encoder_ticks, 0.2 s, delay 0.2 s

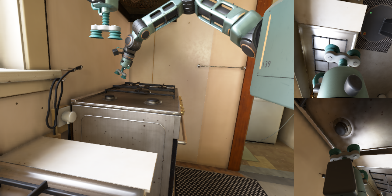R joints 134 27 11 87 28 -17 73, 664 -430 254, 40 -13 -91, -87 26 -42, 40. L joints 146 2 42 96 34 -48 91, 524 44 365, 4 -6 -100, -99 11 -5, 40. Torso joints 731. Camera 364 379 304, 17 -97 -20, -98 -18 5
3572,2359,2174,3037,2363,1856,2878,40,3707,2069,2522,3143,2435,1500,3080,40,731

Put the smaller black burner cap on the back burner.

3576,2358,2175,3043,2365,1858,2881,40,3707,2069,2522,3143,2435,1500,3080,40,731
